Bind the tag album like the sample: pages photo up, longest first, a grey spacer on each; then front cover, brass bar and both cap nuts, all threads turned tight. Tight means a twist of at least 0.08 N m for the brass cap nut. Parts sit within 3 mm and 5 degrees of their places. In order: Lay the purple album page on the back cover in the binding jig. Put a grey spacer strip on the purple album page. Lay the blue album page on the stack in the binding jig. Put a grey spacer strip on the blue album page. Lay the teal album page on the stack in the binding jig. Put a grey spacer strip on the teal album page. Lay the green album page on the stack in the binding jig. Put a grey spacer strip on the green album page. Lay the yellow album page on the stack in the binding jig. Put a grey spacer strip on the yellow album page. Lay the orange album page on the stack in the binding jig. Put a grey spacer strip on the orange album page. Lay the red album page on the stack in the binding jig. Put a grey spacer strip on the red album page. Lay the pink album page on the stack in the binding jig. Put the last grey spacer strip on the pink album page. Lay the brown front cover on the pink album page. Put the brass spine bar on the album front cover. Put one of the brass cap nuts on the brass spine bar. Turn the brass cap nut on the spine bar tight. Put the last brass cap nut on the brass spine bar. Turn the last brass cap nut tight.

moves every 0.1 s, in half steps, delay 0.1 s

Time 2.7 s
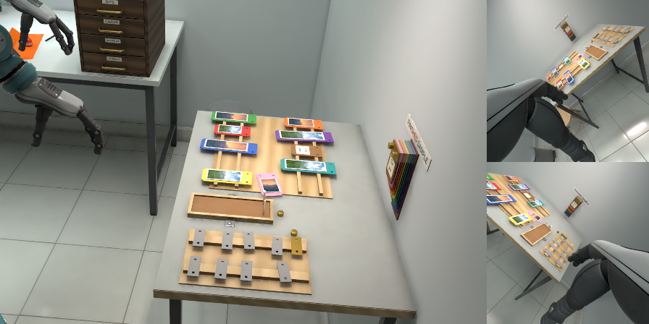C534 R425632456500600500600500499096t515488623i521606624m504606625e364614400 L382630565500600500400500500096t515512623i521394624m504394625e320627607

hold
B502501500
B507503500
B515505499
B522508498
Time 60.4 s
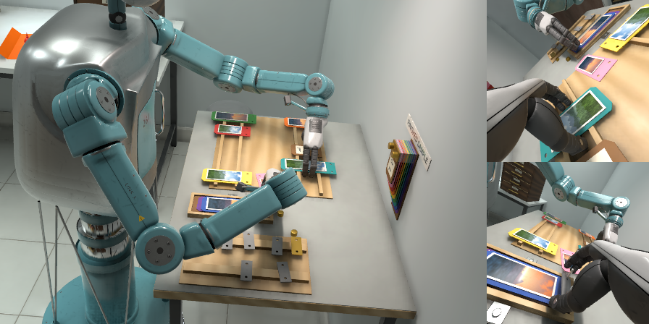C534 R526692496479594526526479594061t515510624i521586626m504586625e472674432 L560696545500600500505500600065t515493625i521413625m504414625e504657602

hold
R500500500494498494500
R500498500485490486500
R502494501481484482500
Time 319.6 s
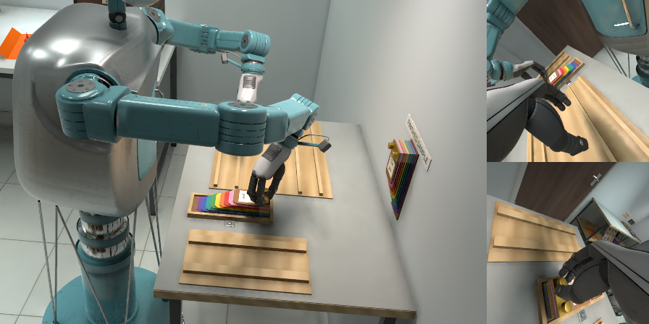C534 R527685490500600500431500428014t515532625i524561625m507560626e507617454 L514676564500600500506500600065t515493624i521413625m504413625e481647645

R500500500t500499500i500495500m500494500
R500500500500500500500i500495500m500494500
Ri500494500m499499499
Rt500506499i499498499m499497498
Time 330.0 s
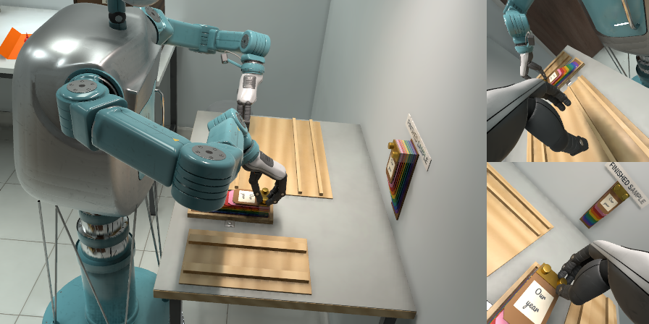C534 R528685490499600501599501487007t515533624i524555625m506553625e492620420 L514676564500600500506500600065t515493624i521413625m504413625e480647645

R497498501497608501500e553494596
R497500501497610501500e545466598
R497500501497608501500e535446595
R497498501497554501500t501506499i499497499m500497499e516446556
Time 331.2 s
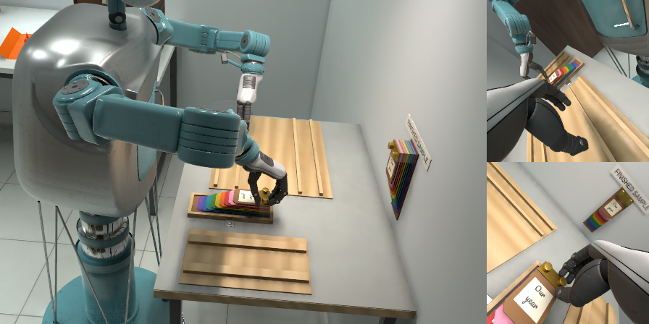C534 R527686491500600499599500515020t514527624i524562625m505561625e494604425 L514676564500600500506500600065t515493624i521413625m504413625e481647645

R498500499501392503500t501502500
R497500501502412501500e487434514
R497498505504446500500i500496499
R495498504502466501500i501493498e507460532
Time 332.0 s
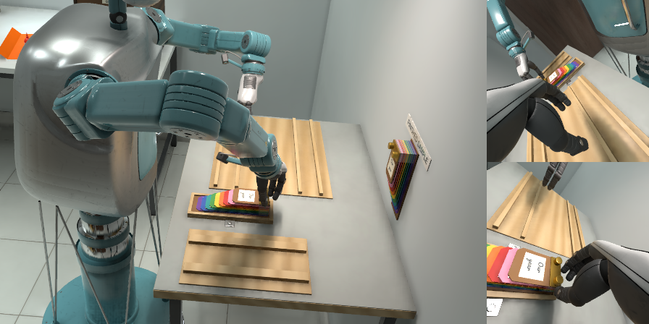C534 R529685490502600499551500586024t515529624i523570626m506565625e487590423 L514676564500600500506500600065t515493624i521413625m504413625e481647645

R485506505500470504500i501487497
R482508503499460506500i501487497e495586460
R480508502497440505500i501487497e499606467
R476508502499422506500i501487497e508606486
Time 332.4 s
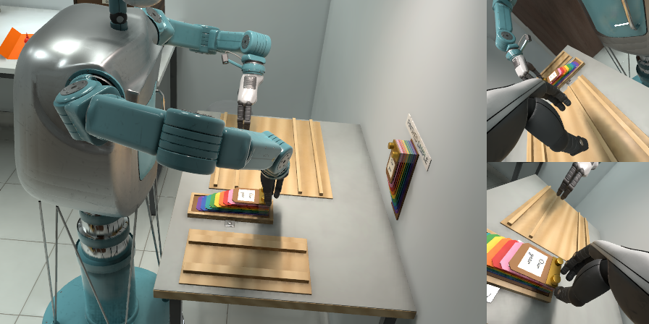C534 R531684491503600500529499596023t515529624i522568626m506565625e486602416 L514676564500600500506500600065t515493624i521413625m504413625e481647645

R470508499498408508500
R466512499497394510500i502488496
R462514498494384510500i503489497e552534565
R487502499498386503500i501498499e556516582
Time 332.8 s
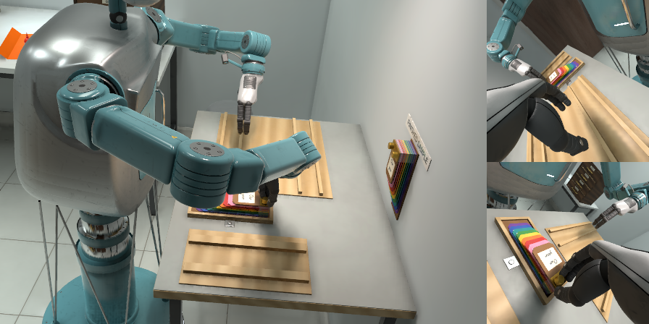C534 R528685490502600500462501593018t515528624i524560624m506562624e491618419 L514676564500600500506500600065t515493624i521413625m504413625e480647645

R499500502498388503500i501501501e554510590
R499498502498390503500i501504501
R496498502498390503500i501503501e541496593
R496500502499390502500i500504501
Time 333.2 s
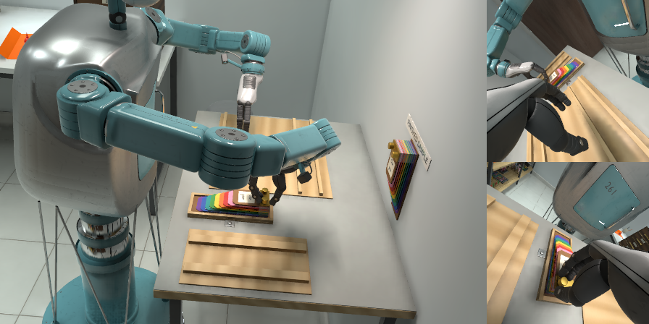C534 R527685490501600500407501536019t515529624i525560624m506565625e501621436 L514676564500600500506500600065t515493624i521413625m504413625e481647645

R499498502499390502500i499504501e522486573
R497500501497392501500i499500500m500499500
R499498502497392501500t500504500i499496500m500495500e509482547
R499500502499392502500
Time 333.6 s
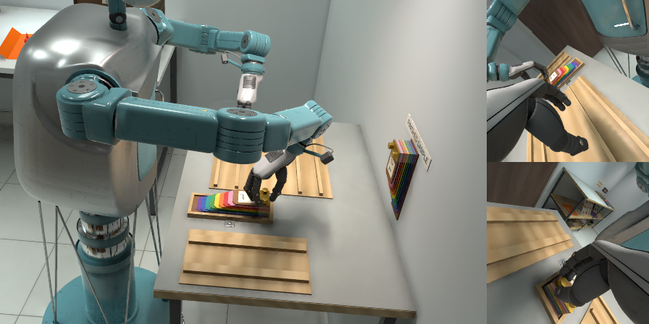C534 R527685490501600500410501457020t515529624i524563625m506564625e507618451 L514676564500600500506500600065t515493624i521413625m504413625e481647645

R500498500499424502500t500504500i500496500m500495500
R500500500500468500500t500503500i500496500m500495500
Rt500499500i500496500m500495500
R500500500500500500500i500496500m501500500
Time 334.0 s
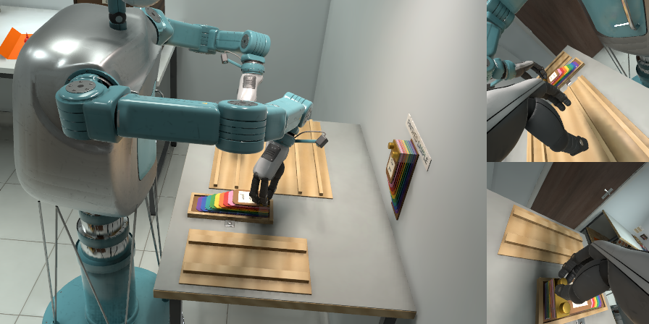C534 R527685490500600500438500422011t516532624i524558625m506558626e507616455 L514676564500600500506500600065t515493624i521413625m504413625e481647645

R499500502500502500500t499500500i500499500m500499499
R499500502500532500500t500508498i499498499m500497498e500502500
R499500502500576500500t501512497i499496498m499494498
R500502500500602500500t501512497i499495498e495516474
R500502500500608500500t502512497i499494498m500494498
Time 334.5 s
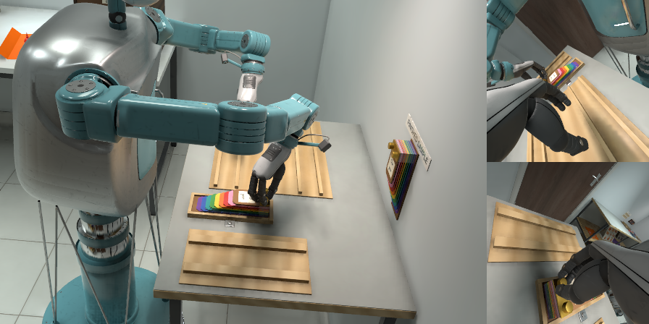C534 R527685490500600500419500441009t515533624i524556625m506557625e507617454 L514676564500600500506500600065t515493624i521413625m504413625e480647645

R500500500500608500500t502513496i498494498m500494497e485512443
R498500499500608500500t502514496i498493498m500493497
R500500500500608500500t502512496i498494498m500494497e472502421
R500500500500608500500t502513496i498493497
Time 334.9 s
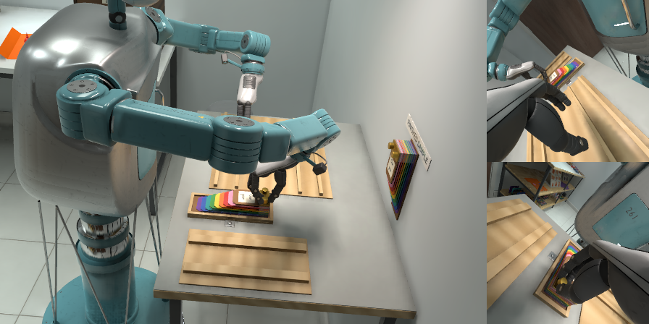C534 R527685491500600499402500518007t514534624i524556625m506556625e504620443 L514676564500600500506500600065t515493624i521413625m504413625e480647645

R500500500501608498500e456492412
R500500500503608499500m499493497
R500500500503606499500e448480423
R500500500500606500500
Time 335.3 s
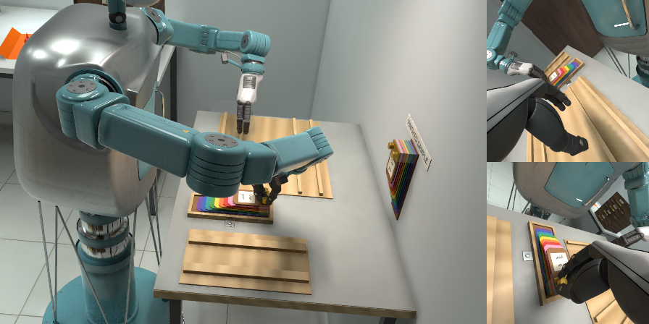C534 R527685491500600499445501583007t514534624i523556625m507556625e495619425 L514676564500600500506500600065t515493624i521413625m504413625e481647645

R500498500500596500500
R500500500501582498500e467458469
R503500499501574498500
R503500499502566501500
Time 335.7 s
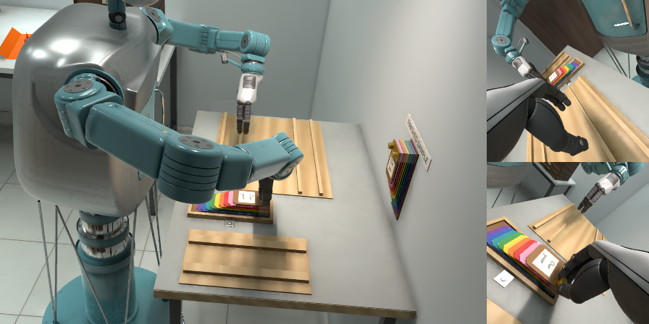C534 R527685491501600499512501599007t514534624i523556625m506556625e486611414 L514676564500600500506500600065t515493624i521413625m504413625e480647645

R500500500502558501500e496460507
R499500502502552501500e493492496
R499500502502550501500e492528486
R499500502500560500500e492560479
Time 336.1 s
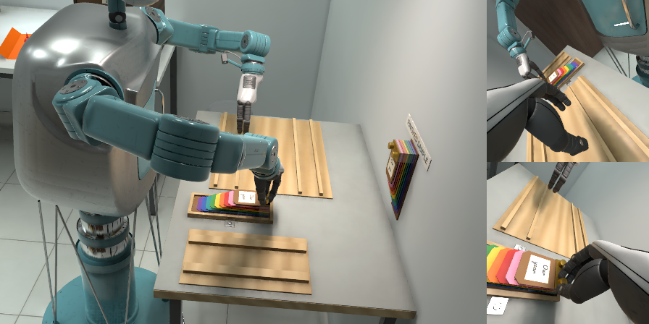C534 R527685491500600499553501585007t514534624i523556625m506556625e484604414 L514676564500600500506500600065t515493624i521413625m504413625e480647645

R501502498498580499500e500576488
R502500497500596500500
R502500497501606498500t503513496
R503500499501608498500
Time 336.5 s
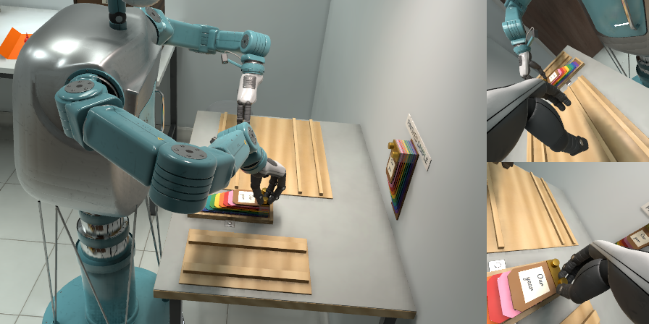C534 R527685490499600499590501544007t514534624i523556625m506556625e485616412 L514676564500600500506500600065t515493624i521413625m504413625e481647645

R503500499500610500500e563520579
R503500499498610499500e564512593
R500500500498608499500e556504595
R500500500498608499500e548478595
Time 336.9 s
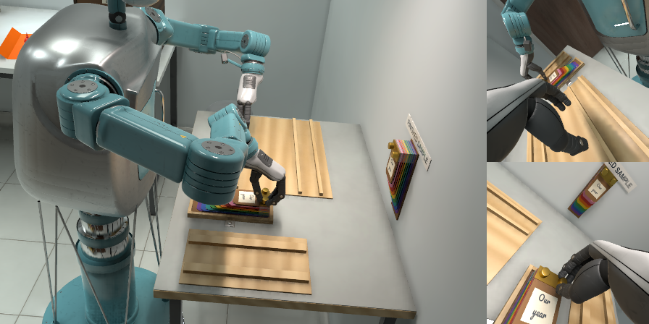C534 R528685490500600500594500465007t515534624i523556625m506555625e497622428 L514676564500600500506500600065t515493624i521413625m504413625e481647645

R498500499499610502500e539452592
R498500499499584502500t502509497i499495498m500496498e524442574
R500500500498502499500t501502500i500499500m500499500
R501500498500428500500t500499500i500501500m500501500e485462470
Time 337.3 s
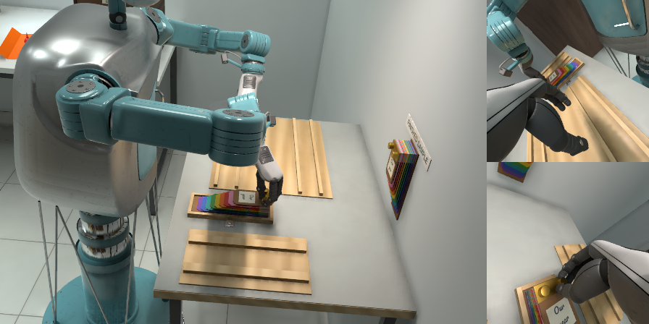C534 R527685490500600500547500412007t515534624i523557625m506556625e505614446 L514676564500600500506500600065t515493624i521413625m504413625e481647645

R501500498500398500500t500499500i500501500m500501500
R502500501500392500500t499498500i500502500m500502500
R502500501500390500500t500498500i500502500m500503500e454478415
R500500500500392500500t499496500i500505500m500508500
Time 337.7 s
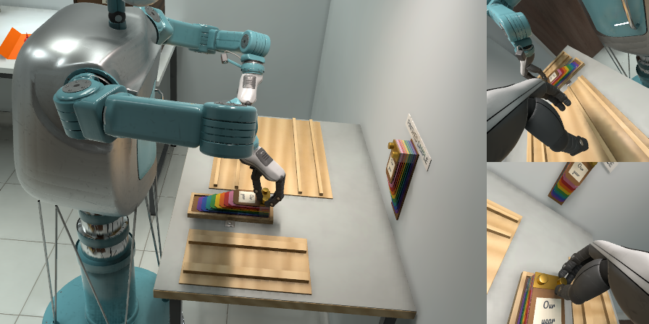C534 R528685490500600500590500457011t515531624i524558625m506557625e500607435 L514676564500600500506500600065t515493624i521413625m504413625e480647645

R497500501500394500500t500496500i500505500
R499500502502396501500t500499500i500504500
R500500500501398503500
R500500500502402501500
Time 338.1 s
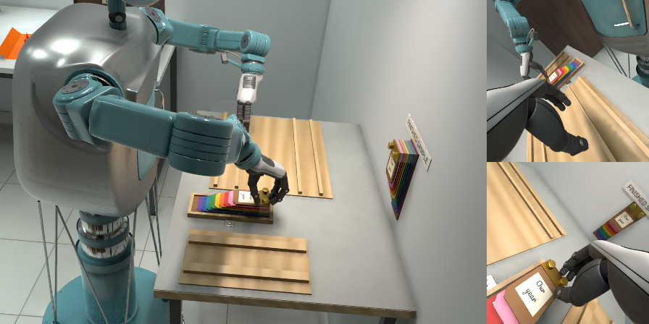C534 R527686491500600499594500534022t515528624i524565625m506564625e489604419 L514676564500600500506500600065t515493624i521413625m504413625e480647645

R499498502503428499500
R495498504502456501500
R491500507501470503500i501494499e510458531
R490502506501472503500e510462534
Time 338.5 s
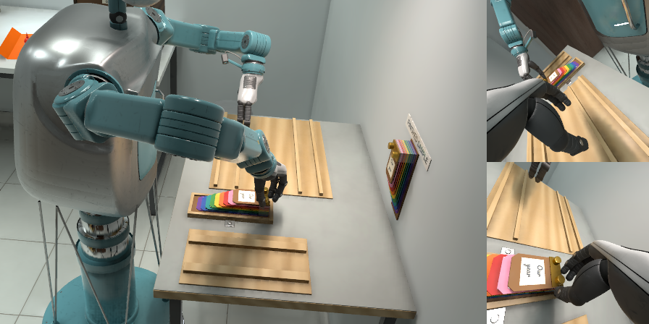C534 R529685490501600499564500577024t515528624i522569626m506565625e486595419 L514676563500600500506500600065t515493624i521413625m504413625e480647645

R489502503501474503500i501493498e507478523
R487502506501474503500i502491498e502510497
R486502508499472502500
R483506506500470504500i503491498
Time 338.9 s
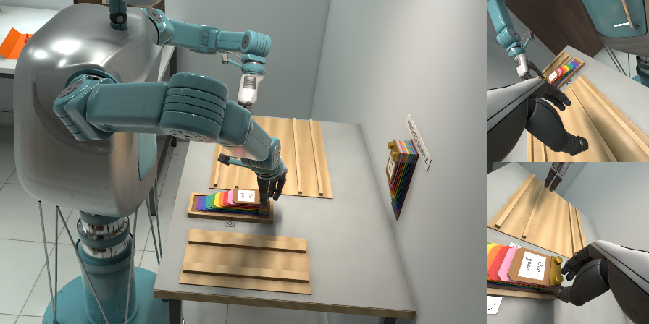C534 R530685490502600500549499587023t515528624i522568626m506565625e487591422 L514676564500600500506500600065t515493624i521413625m504413625e481647645

R481508505499456506500e493590457
R479508504497436505500i502492498e499608467
R474508501498420508500i503493498e513602494
R469510501497404510500e532574525
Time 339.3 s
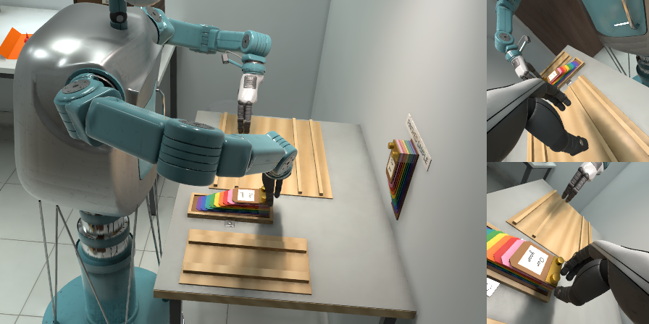C534 R531684491504600500520499598022t515528624i522565625m506565625e486608415 L514676564500600500506500600065t515493624i521413625m504413625e480647645

R465510500497390510500e543548549
R460514497495384509500e553532568
R485504498498386503500i501499500m501503501e553518580
R499502502498388503500i500503501e551510590
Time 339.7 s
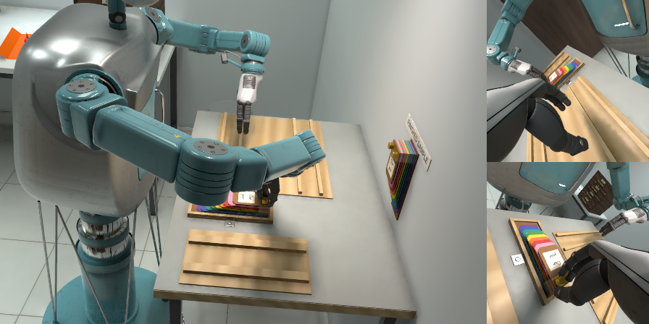C534 R527685490502600500449501586018t515528624i525560624m506563625e494619423 L513676563501600500506500600065t515493624i521413625m504413625e481647645

R499498502498390503500i499505502
R495498501499390502500e538492589
R496500500497390501500i499503501
R500500500497390501500e520486572
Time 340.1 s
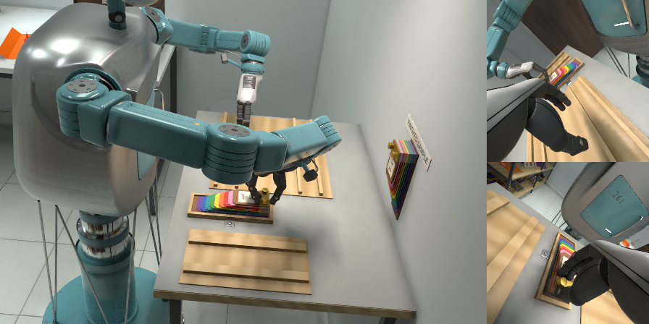C534 R527686490501600501402501522021t515529624i524563625m507565625e504620441 L514676564500600500506500600065t515493624i521413625m504413625e480647645

R500498500497392501500t500503500i500497500m500498500
R498498499497392501500t500506500i500494500m500496500
R498500499499396502500m500495500e506482529
R500500500499432502500t500505500i500494500m500495500
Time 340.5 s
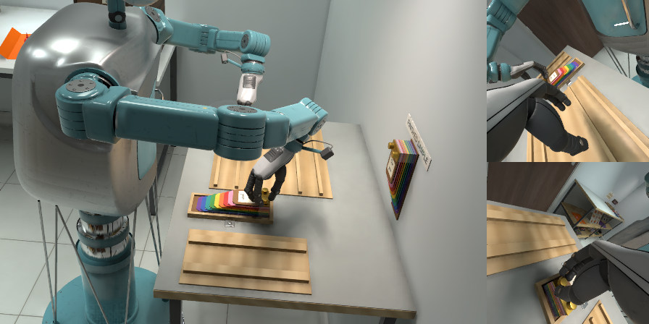C534 R527685490500600500417500445017t515531624i524562626m507563625e507618453 L514676564500600500506500600065t515493624i521413625m504413625e480647645

R500500500500474500500t500499500i500494500m500495500
R498500499500496500500i500494499m500495500
Rt500504499i499498499m500499500
Rt500512497i499498499m500498499
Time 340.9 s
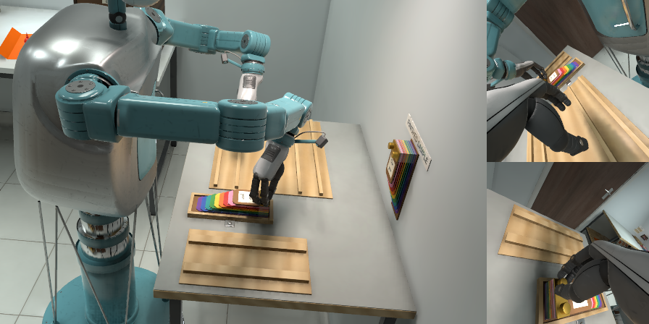C534 R527685490500600500438500422010t516531625i525555626m507558625e507616455 L514676564500600500506500600065t515493624i521413625m504413625e481647645

R501500503500506500500t501518494i498496498m499496497
R499500502500540500500t501514496m499496498
R497500501500582500500t501513496i499494498m499495497e497518482
R497500501500604500500t500514495i499493497m500494497
